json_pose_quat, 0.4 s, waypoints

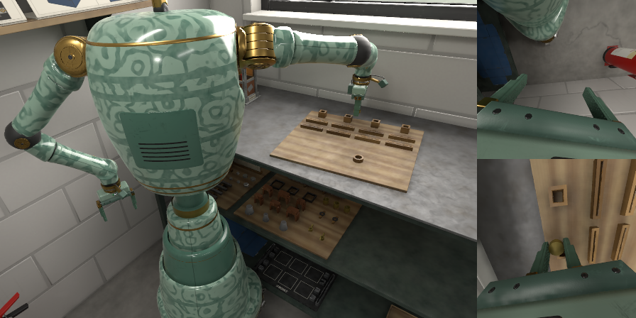R 390 -656 917, 0 -1 -100, -91 41 0, 27. L 131 324 646, 1 1 -100, -56 83 1, 110. Base. Camera -834 -211 1497, 84 4 -54, 1 -100 -6
{"right": {"position": [0.390, -0.656, 0.917], "rotation": [0.005, 0.542, -0.840, 0.003], "gripper": 0.027}, "left": {"position": [0.131, 0.324, 0.646], "rotation": [0.004, -0.291, 0.957, 0.004], "gripper": 0.110}, "base": [0.000, 0.000, 0.000]}

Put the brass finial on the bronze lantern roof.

{"right": {"position": [0.419, -0.527, 0.967], "rotation": [0.003, 0.726, -0.687, 0.001], "gripper": 0.000}}
